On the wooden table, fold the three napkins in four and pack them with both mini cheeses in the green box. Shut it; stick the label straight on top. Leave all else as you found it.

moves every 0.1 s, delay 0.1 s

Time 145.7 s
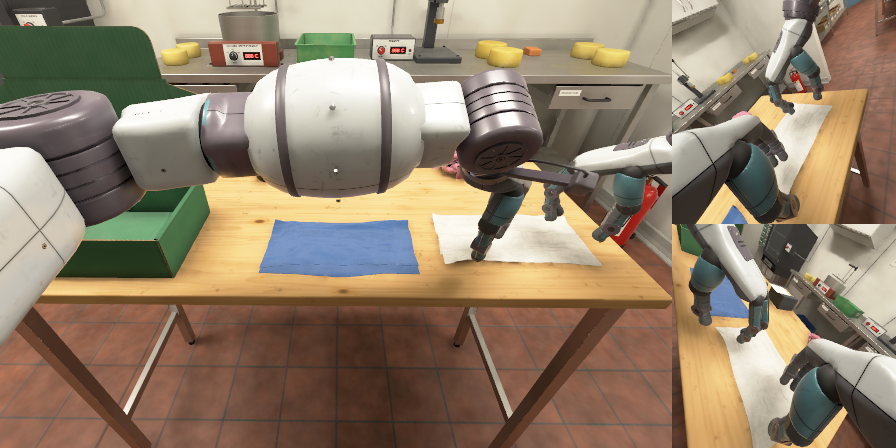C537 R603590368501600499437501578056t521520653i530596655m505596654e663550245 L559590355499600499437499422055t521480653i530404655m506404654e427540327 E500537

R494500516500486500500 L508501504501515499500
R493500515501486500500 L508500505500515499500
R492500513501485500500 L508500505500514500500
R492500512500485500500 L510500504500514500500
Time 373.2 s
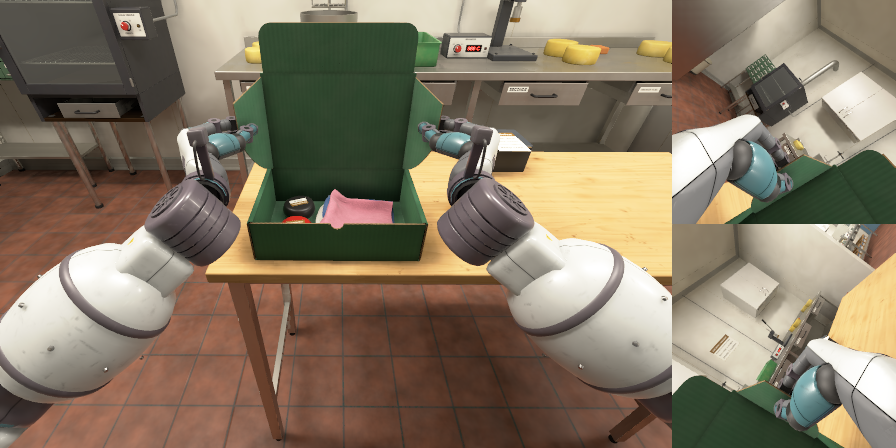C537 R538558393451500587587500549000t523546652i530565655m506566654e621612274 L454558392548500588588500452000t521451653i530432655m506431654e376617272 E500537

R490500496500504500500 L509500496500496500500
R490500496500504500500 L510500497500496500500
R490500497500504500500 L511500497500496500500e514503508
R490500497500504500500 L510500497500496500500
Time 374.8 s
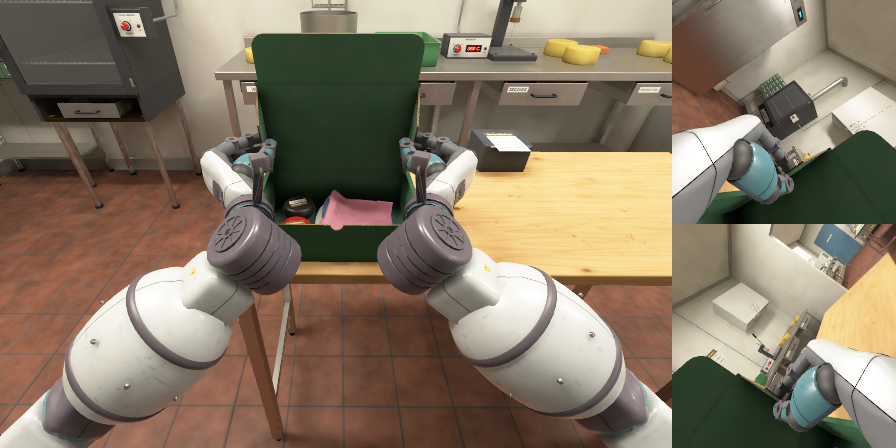C537 R530562383466500594594500534003t523544653i531567656m506567654e607621278 L463562383533499594594500467003t522453653i531430655m506430655e390625275 E500537

R498503499
hold
hold
R498503499 L502502499
R498504497 L502504497
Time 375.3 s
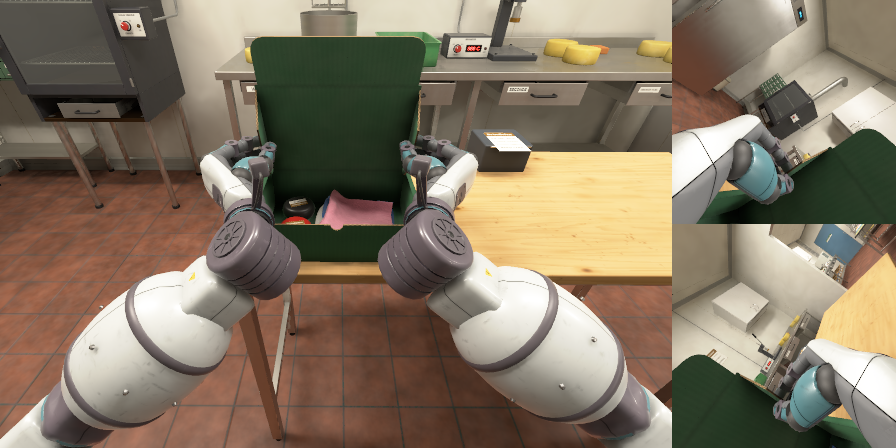C537 R530563383466500594594500534003t523544653i530567655m506567654e607621277 L463563382533499594594500467003t522453653i531430655m506430655e390626275 E500537

R498506495 L502505495
R498507493 L502507493
R498508493 L502508493e494501494
R498509493 L501509493
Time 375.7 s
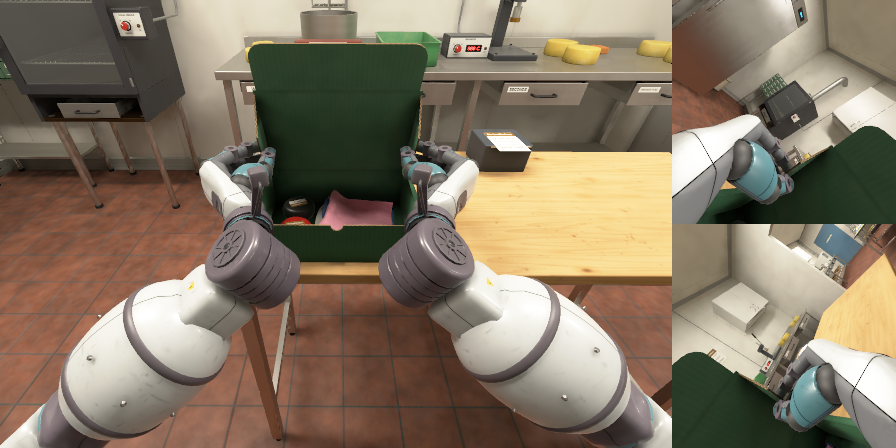C537 R530565380466500594594500534003t523544653i530567655m506567654e608623274 L463565380533499594594500467002t522453653i531430655m506430655e389627272 E500537

R498510493500498500500e507501492 L501510493
R499511493e508500491 L501511493499502500500
R500510494499498500500t500505499 L501510494499503500500
R499510494499498500500 L501510494
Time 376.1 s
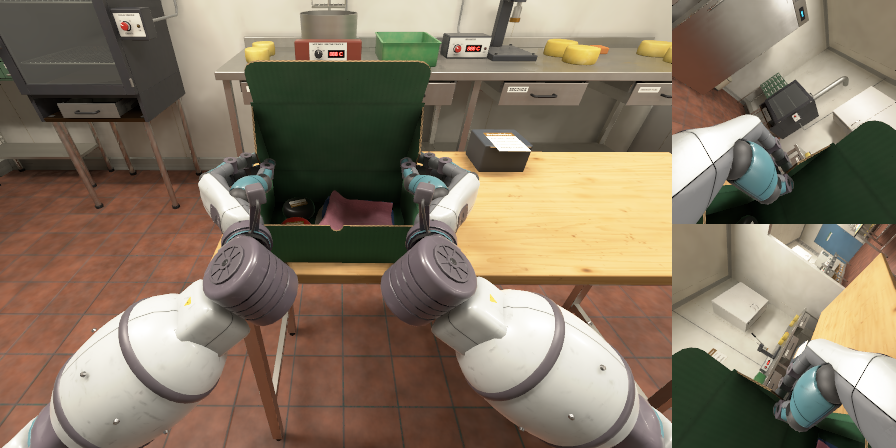C537 R530568377465500594594500535002t523544653i530567655m506567654e610624272 L462568377534500594594500466002t522453653i531430655m506431655e387628270 E500537

R499511495500498500500 L501511495500502501500
R499510496500498500500 L501510495500502501500
R499508497 L500508497
R499506498 L500506498499502500500
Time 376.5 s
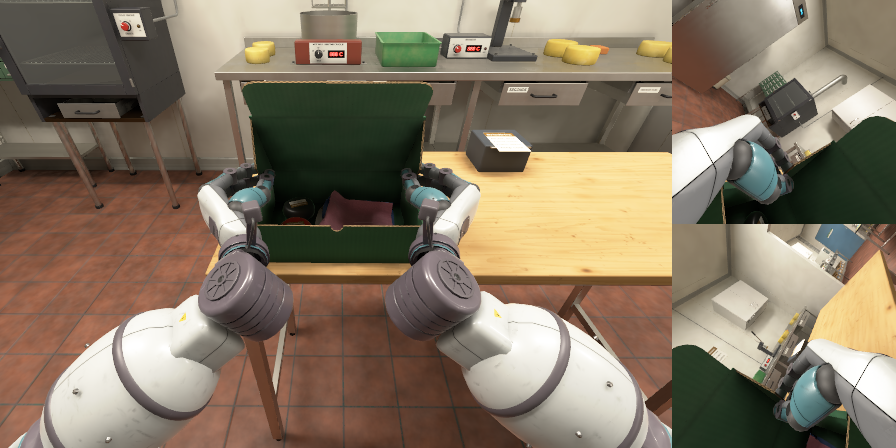C537 R531572375464499593593500536002t522544653i530567655m506566654e612625268 L462572375536500593593500464002t522453653i531430655m506431655e385629265 E500537

L501504499
R499502500
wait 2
Rt501506499i499492498 Lt500496499i499505499
Rt501510497i499490496m500496498 Lt500499500i500502500m500501500
Rt502511497 Lt500501500i500499500m500499500
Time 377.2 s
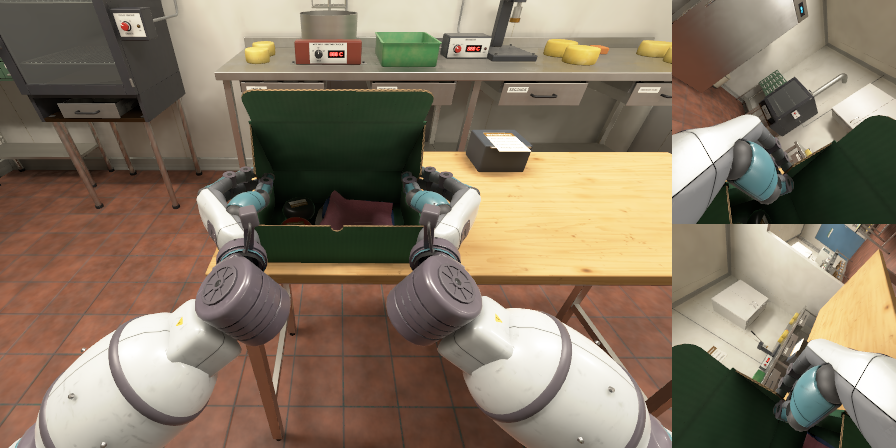C537 R531573375463499593593500537002t522544653i530566655m506566654e612626267 L462573375536500593593500464002t522453653i530430655m506431655e384630264 E500537

hold
Li500499500m500499500
Lt500501500i500499500m500499500
Lt500503500i500497500m500497500
Lt500507500i500493499m500492500
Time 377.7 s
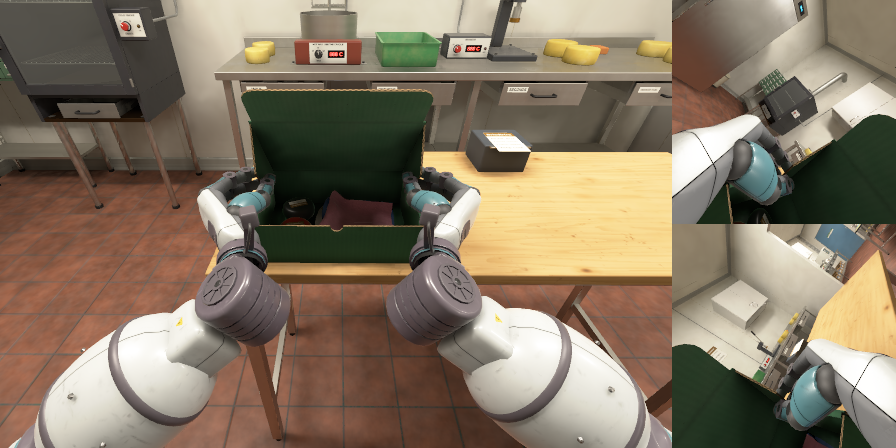C537 R531573375464500593593500536001t522545653i530566655m506566653e612626267 L462573375537500593593500463006t522455653i531428656m506429655e384630264 E500537

Lt500509500i499490499m500488499
Lt500511500i499487498m500486499
Lt500511500i499485498m500484499
Lt500512500i499484498m500484499
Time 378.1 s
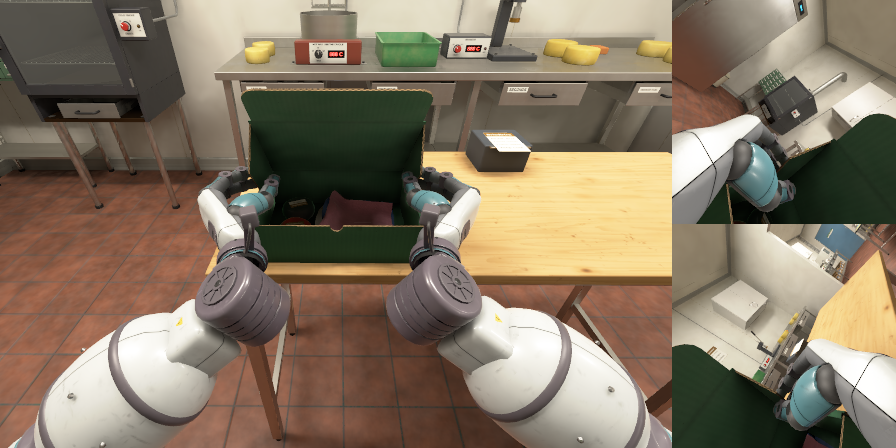C537 R531573375464500593593500536001t522545653i530566655m506566653e612626267 L462573375537500593593500463026t522464653i530417654m506417654e384630264 E500537

Lt500512500i500491501m500490500
Lt500512500i500494502m500494501
Lt500508500m500499501
R499501501500499500500
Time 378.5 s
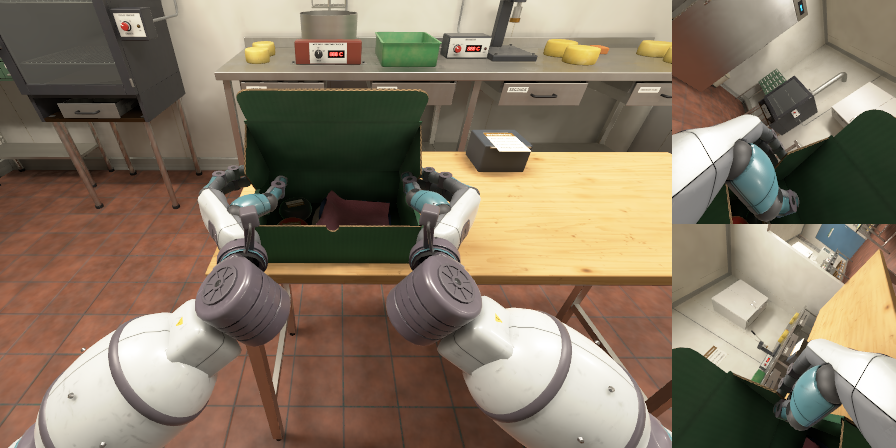C537 R531573375463500593593500537000t522545653i530565654m506566653e612625267 L463573375537500593593500463055t522478653i529403654m506402654e384630264 E500537

hold
hold
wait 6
L500500500
Rt500510497i500492498 L500500496e496498499
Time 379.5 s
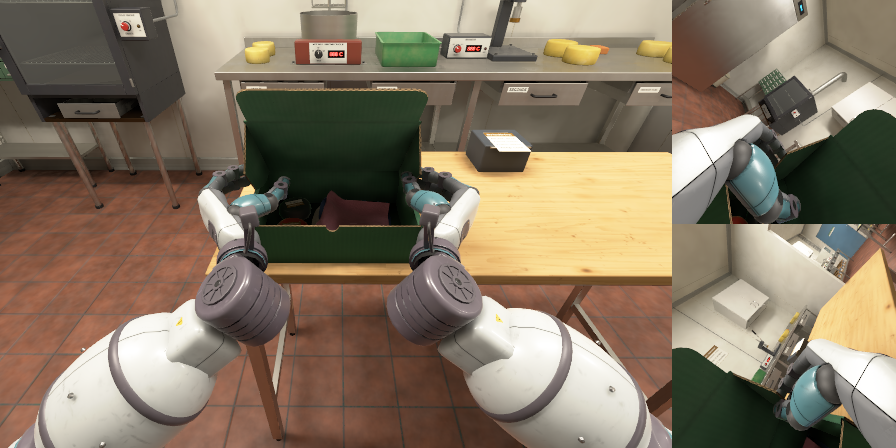C537 R530573375463500593593500537000t523545653i530565654m506566653e613625267 L463573375537500593593500463060t522482653i529401655m506402654e384630264 E500537

L500500491500501500500
L499500487499502500500
L498500484499503500500
L498499482498503499500e488498490
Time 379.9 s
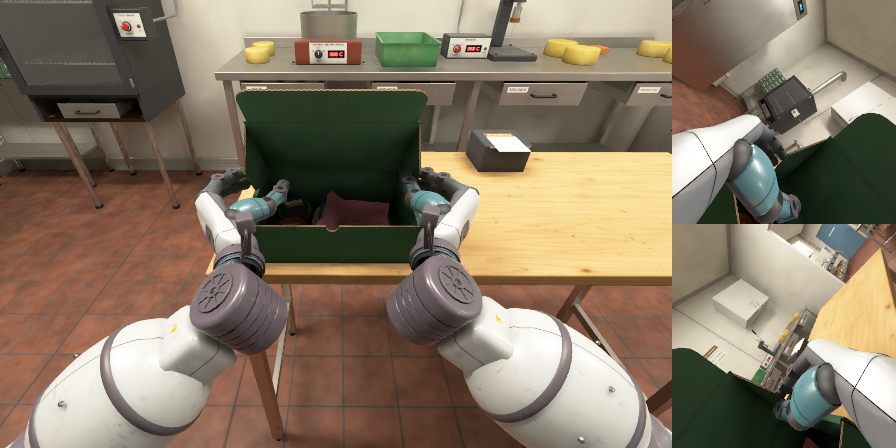C537 R530573375463499593593500537000t522545653i530565655m506566653e613625267 L463573371539501592592500461060t522482653i529401655m506402654e382629262 E500537

L498500482498504499500e486496491
L495499486497505500500e480492490
L490499491496507500500
L483497494496508500500
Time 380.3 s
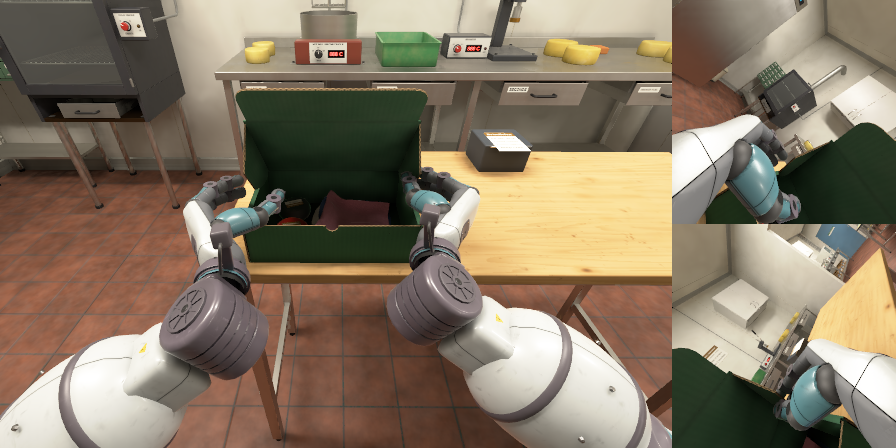C537 R530573375463499593593500537000t522544653i530565655m506566653e612625267 L461573363545504589589497455060t522482653i529402655m506402654e373626256 E500537

L476496496496509499500e458472480
L474495498496509499500e454465479
L474494499495509500500
L478492500496507503500
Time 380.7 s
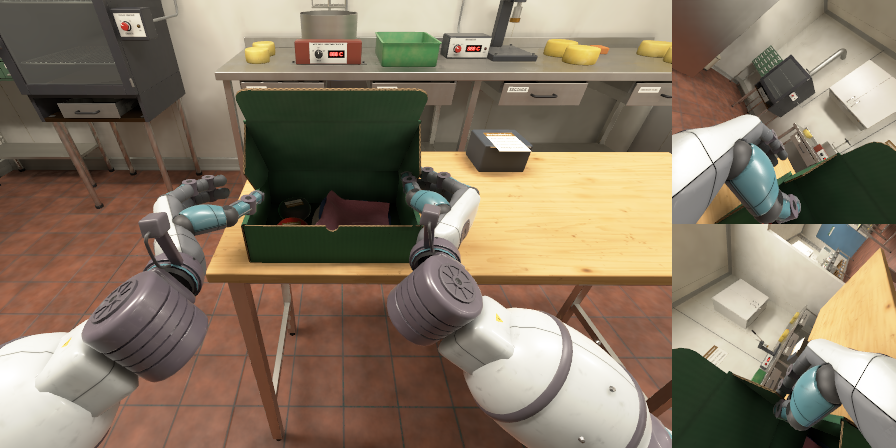C537 R530573375463499593593500537000t522545653i530565655m506566653e613625267 L453572362555508583584494445060t522482653i529402655m506402654e359616250 E500537

R500501500 L483490501496505506500
L485489503496505508500
L486486504497505509500
L486484505497504508500e479463499
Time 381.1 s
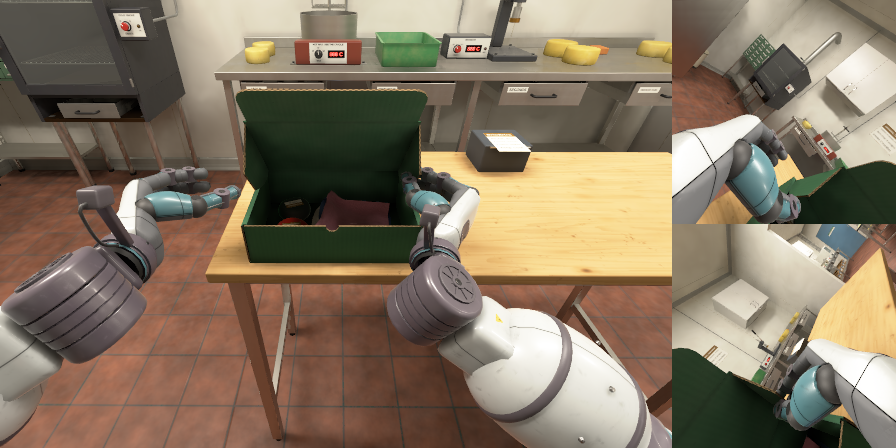C537 R530573375463499593593500537000t522544653i530564655m506566653e613625267 L446568362561517577579496438060t522482653i529402655m506402654e346602245 E500537

L488483506497504508500
L489482507497504508500
L491483508497504507500
L493484508497504506500
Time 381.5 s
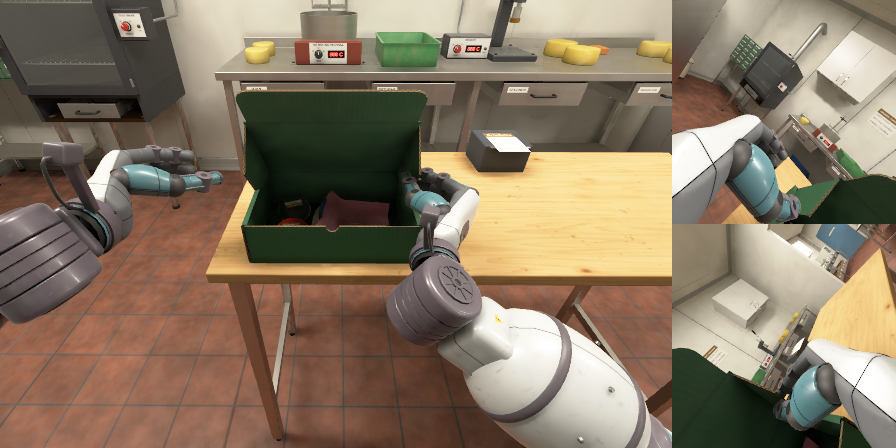C537 R530573375463499593593500537000t522544653i530564655m506566653e613625267 L441562364563528572575503433060t522482653i529402655m506402654e339588246 E500537

L495486507498503505500
L497489505499502504500
L498493503499502503500
L499497502
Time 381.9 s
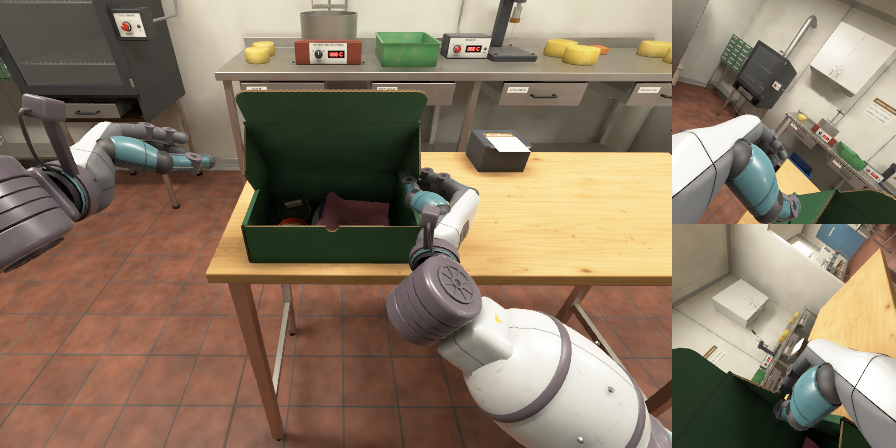C537 R530573375463500593593500537000t522544653i530564655m506566653e613625267 L438556367564535568571506430060t522482653i529402655m506402654e337580248 E500537

hold
hold
hold
L500499500
L500497501500500501500
